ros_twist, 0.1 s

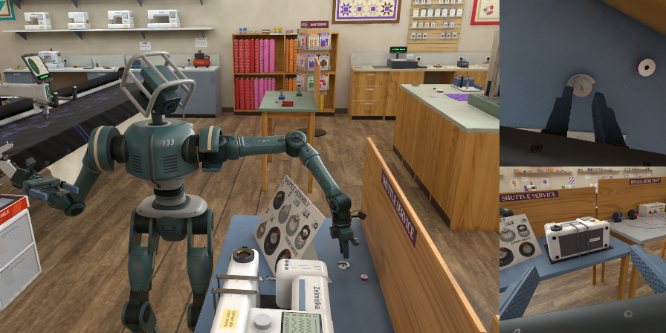R 333 -266 350, 44 90 -7, 89 -42 18, 110. L 202 720 63, -3 13 -99, 99 16 0, 24. Base. Camera 1564 464 894, -94 -7 -34, -6 100 -2

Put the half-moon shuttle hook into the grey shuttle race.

right_twist: {linear: {x: 0.000, y: 0.000, z: 0.000}, angular: {x: 0.00, y: 0.00, z: 0.00}}
right_gripper: {position: 0.110}
left_twist: {linear: {x: -0.006, y: -0.001, z: -0.005}, angular: {x: 0.00, y: 0.00, z: 0.00}}
left_gripper: {position: 0.024}
cmd_vel: {linear: {x: 0.000, y: 0.000}, angular: {z: 0.00}}
